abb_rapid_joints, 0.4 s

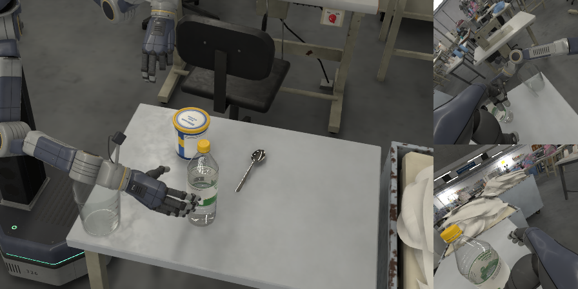R joints 62 44 -41 66 76 -46 23, 643 -428 165, 58 70 -43, 77 -64 0, 96, tips 15 -18 120, 21 111 121, 4 112 122, -13 113 119, -28 109 99. L joints -35 88 -3 36 30 -97 -38, 510 -223 343, 0 1 -100, -9 100 1, 46, tips 15 -17 124, 24 -77 125, 6 -77 125, -10 -40 66, -21 -39 60. Torso joints 537. Camera 918 -1403 1209, -14 73 -67, 97 23 4
T_ROB_R: MoveAbsJ [62.4,43.7,-41.4,66.3,76.1,-45.8,22.8], vmax, fine, tool0;
T_ROB_R: g_MoveTo 96.0;
T_ROB_R: Set_thumb [14.8,-17.8,119.8];
T_ROB_R: Set_index [21.0,111.4,121.1];
T_ROB_R: Set_middle [3.9,111.5,122.0];
T_ROB_R: Set_ring [-12.6,112.5,118.6];
T_ROB_R: Set_little [-28.3,109.4,98.5];
T_ROB_L: MoveAbsJ [-35.4,88.2,-3.1,36.1,30.1,-96.7,-37.8], vmax, fine, tool0;
T_ROB_L: g_MoveTo 45.8;
T_ROB_L: Set_thumb [15.1,-16.5,124.2];
T_ROB_L: Set_index [23.6,-77.2,125.2];
T_ROB_L: Set_middle [5.9,-77.5,124.9];
T_ROB_L: Set_ring [-9.7,-40.3,66.0];
T_ROB_L: Set_little [-20.9,-39.1,59.5];
Set_torso [536.9];

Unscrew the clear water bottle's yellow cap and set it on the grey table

T_ROB_R: MoveAbsJ [62.2,43.5,-41.4,66.4,75.9,-45.3,22.9], vmax, fine, tool0;
T_ROB_R: Set_thumb [15.0,-17.3,119.9];
T_ROB_R: Set_index [21.0,111.6,121.0];
T_ROB_R: Set_middle [3.9,111.7,122.0];
T_ROB_R: Set_ring [-12.6,112.8,118.2];
T_ROB_R: Set_little [-28.3,109.2,99.0];
T_ROB_L: MoveAbsJ [-36.6,90.5,-2.6,29.2,32.3,-94.7,-44.7], vmax, fine, tool0;
T_ROB_L: g_MoveTo 45.9;
T_ROB_L: Set_thumb [15.3,-16.4,124.2];
T_ROB_L: Set_index [23.6,-77.3,125.1];
T_ROB_L: Set_middle [5.8,-77.5,124.9];
T_ROB_L: Set_ring [-9.8,-40.2,66.6];
T_ROB_L: Set_little [-20.6,-39.1,59.7];
